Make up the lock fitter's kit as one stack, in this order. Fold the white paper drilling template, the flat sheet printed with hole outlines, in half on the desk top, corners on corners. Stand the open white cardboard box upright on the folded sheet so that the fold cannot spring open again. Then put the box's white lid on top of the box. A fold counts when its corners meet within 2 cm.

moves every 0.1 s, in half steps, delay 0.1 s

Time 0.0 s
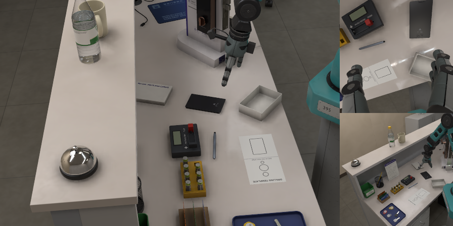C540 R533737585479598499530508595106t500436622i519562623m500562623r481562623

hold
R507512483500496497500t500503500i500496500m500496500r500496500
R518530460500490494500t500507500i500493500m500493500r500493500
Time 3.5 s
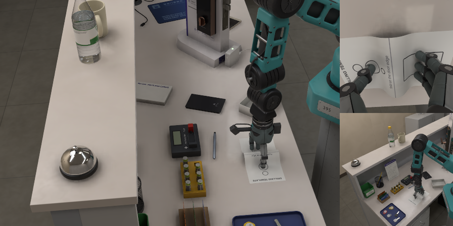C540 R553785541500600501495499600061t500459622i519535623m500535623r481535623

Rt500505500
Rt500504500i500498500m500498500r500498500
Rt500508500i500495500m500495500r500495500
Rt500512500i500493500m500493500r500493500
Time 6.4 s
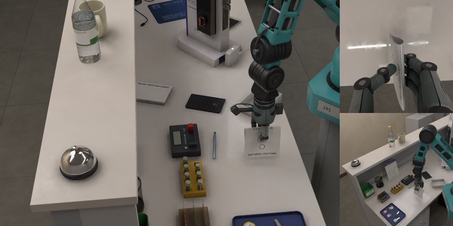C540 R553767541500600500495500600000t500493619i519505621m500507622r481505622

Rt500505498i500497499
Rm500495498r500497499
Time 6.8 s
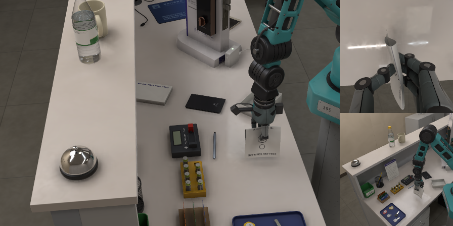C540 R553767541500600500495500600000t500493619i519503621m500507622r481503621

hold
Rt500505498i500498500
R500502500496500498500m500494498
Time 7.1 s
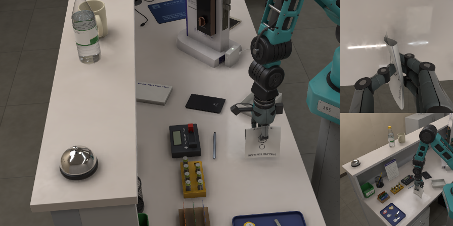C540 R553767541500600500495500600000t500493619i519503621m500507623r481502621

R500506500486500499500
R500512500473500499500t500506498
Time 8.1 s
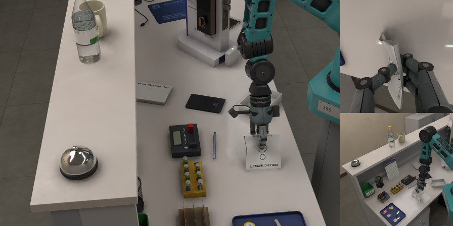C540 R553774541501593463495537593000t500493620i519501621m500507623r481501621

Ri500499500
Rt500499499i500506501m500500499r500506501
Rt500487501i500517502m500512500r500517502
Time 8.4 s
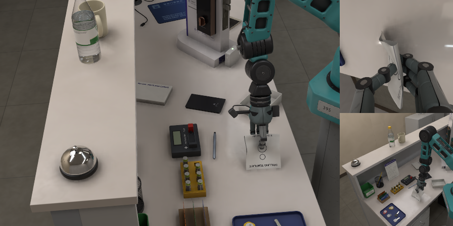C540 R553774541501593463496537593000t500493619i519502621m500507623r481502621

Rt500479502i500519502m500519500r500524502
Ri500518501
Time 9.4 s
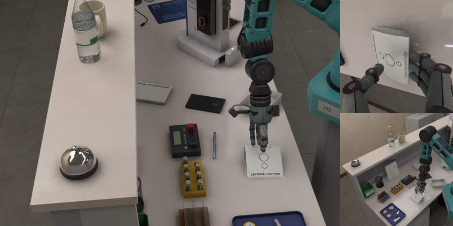C540 R553774542502593463495537593039t500472621i519526623m500526623r481527623

R499496533500500500500
R499494533
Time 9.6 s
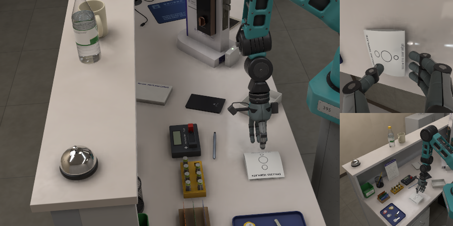C540 R553774545502593463495537593039t500472621i519526623m500527623r481527623

R499492533
R499492533
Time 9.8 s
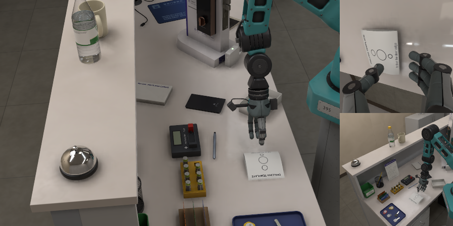C540 R553773549502593463495537593039t500472621i519526623m500527623r481527623

R499492533
R499492527
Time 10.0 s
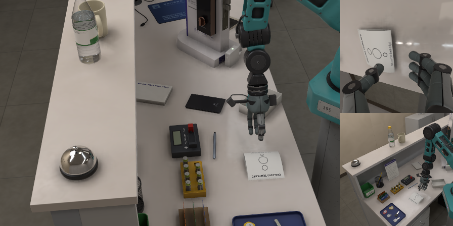C540 R552773552502593463495537593039t500472621i519526623m500527623r481527623

R500496516
hold
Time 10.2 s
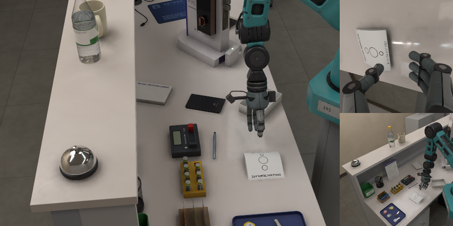C540 R552772555502593463495537593039t500472621i519526623m500527623r481527623

R500500500
hold
R500500494
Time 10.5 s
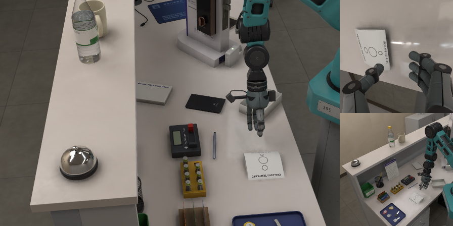C540 R552772555502593463495537593039t500472621i519526623m500527623r481527623

R501506473497502500500
R501512446494502500500
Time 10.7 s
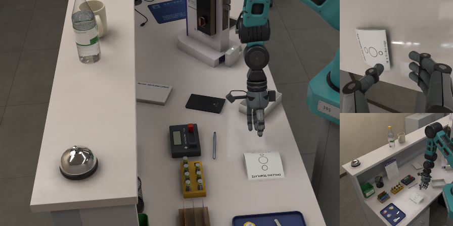C540 R552772555502593463495537593039t500472621i519526623m500527623r481527623

R501516425494502500500
R502522419494504500500
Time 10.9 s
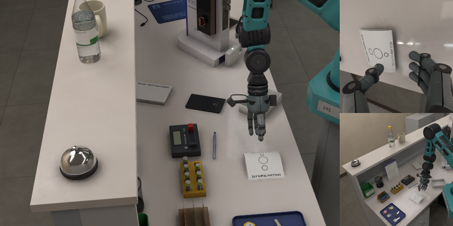C540 R553773549502592461496539592039t500472621i519526623m500527623r481527623

R501532446496504501500
R500538476
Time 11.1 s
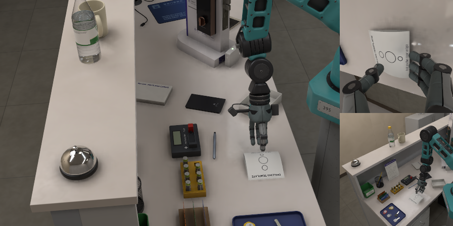C540 R553775540502591459497541591039t500472621i519526623m500527623r481527623

R499532493
R500522500
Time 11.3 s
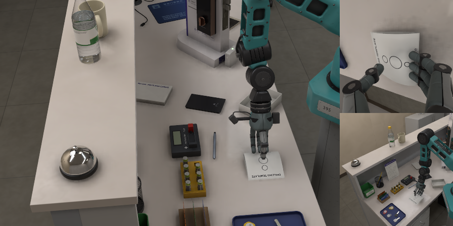C540 R553781537501591458498542591039t500472621i519526623m500527623r481527623

R501512502
hold
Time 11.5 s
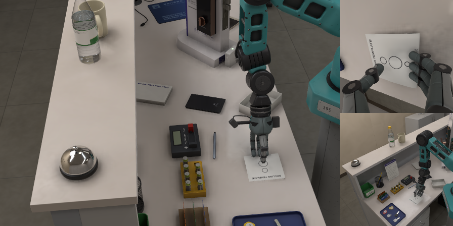C540 R553783537501591458498542591039t500472621i519526623m500527623r481527623

hold
hold
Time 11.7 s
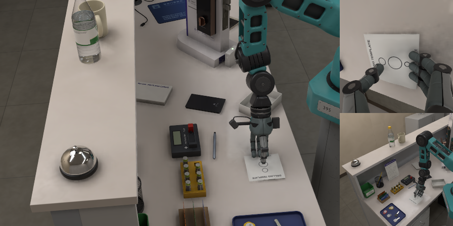C540 R553783537501591458498542591039t500472621i519526623m500526623r481527623

hold
R500494500i500501500
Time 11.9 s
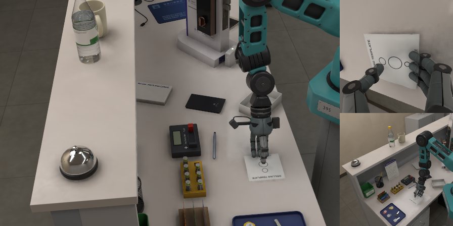C540 R553783537501591458498542591039t500472621i519526623m500526623r481527623

R500470503500496500500t500496500i500504500m500504500r500504500
R500446506501486502500t500492500i500508500m500508500r500507500
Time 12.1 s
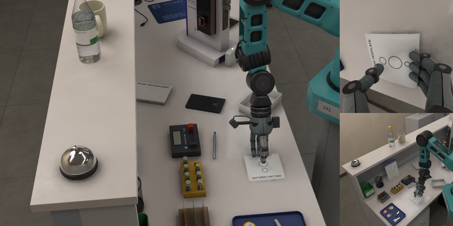C540 R553780537501591458497542591040t500472621i519527623m500527623r481527623

R500446518505464506500t500489500i500510500m500511500r500510500
R502462530509442511500t500488500i500512500m500512500r500512500
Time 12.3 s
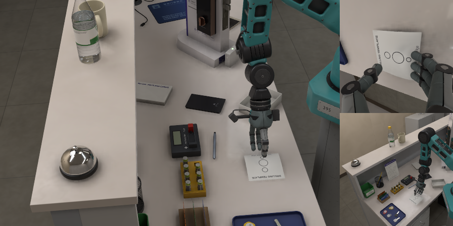C540 R553775538503591459489541591048t500468622i519531623m500531623r481531623

R503480534509430513500t500487500i500512500m500512500r500512500
R503492534509428513500t500487500i500512500m500512500r500512500
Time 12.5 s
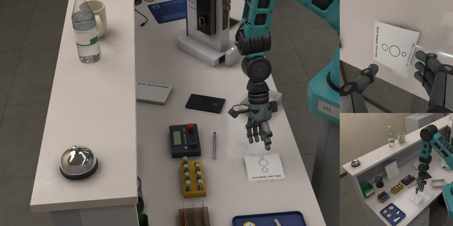C540 R553771542508593464465536586061t500462622i519538623m500538623r481538623

R502496536510430512500t500487500i500512500m500512500r500512500
R502496536509430511500t500489500i500512500m500512500r500512500
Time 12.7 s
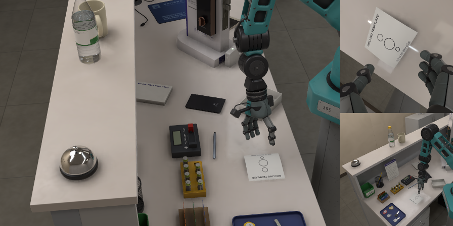C540 R554771546512595470441531575076t500455622i519545623m500545623r481545623

R504498536508428509500t500489500i500511500m500511500r500511500
R504498536507426508500t500487500i500512500m500510500r500510500
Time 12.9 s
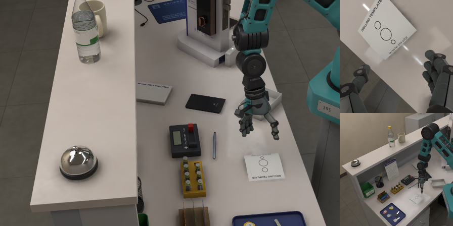C540 R554770550516596477422526557089t500448622i519552623m500553624r481552623

R503498537505428503500t500491501m500507500
R503498537506428500500m500505500r500505500
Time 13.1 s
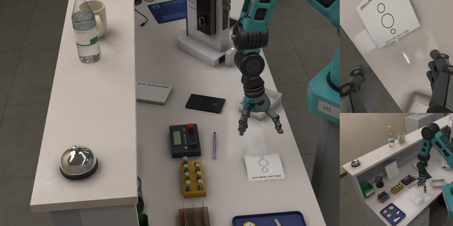C540 R555770554519597485408523533103t500441622i519560623m500559623r481559623

R504498536504426499500t500497500r500503500
R504496536502428496500t500498499
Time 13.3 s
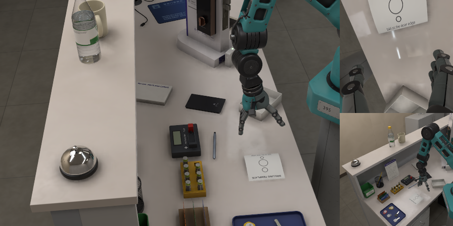C540 R555770559522597492403522507106t500438623i519563623m500563623r481562623

R503496537502428493500
R503498537501428492500
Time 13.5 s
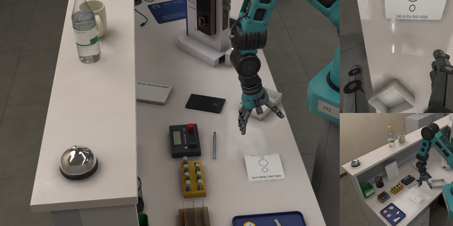C540 R555769563525597499405524480106t500437622i519563623m500563623r481563623

R503498537500428487500
R503498537498428486500
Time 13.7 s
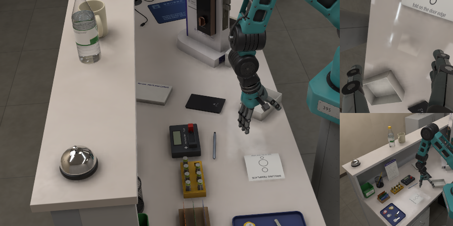C540 R556769567528596507415528455106t500436622i519563623m500563623r481563623

R503498537496428483500
R504498539496430480500
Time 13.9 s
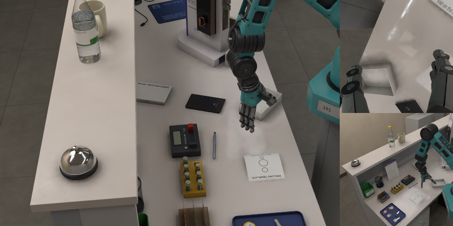C540 R556769572530594514432532433106t500436622i519563623m500563623r481563623

R506498540496432477500
R503498540495432473500
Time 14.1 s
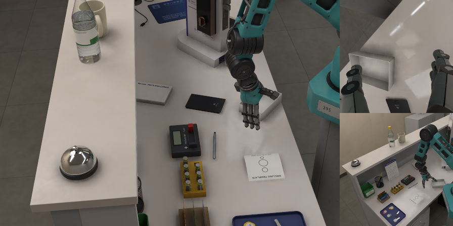C540 R557769576533592521455535418106t500436622i519563623m500563623r481563623

R503498540492434470500
R503498540488436468500
